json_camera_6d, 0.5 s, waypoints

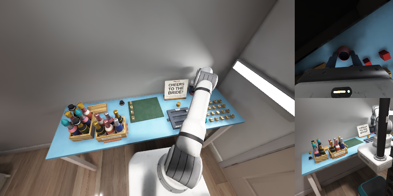R 443 -57 1043, 0 66 75, 96 21 -19, 44. Base. Head -8 49. Camera 765, 0 -66 -75
{"arm": {"position": [0.443, -0.057, 1.043], "rotation": [0.284, -0.721, 0.632, 0.959, 0.214, -0.187], "gripper": 0.044}, "base": [0.000, 0.000, 0.000], "head": [-0.140, 0.848]}

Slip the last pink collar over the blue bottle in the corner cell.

{"arm": {"position": [0.420, -0.096, 0.950], "rotation": [0.309, -0.714, 0.629, 0.951, 0.233, -0.204], "gripper": 0.044}, "base": [0.000, 0.000, 0.000], "head": [-0.141, 0.848]}
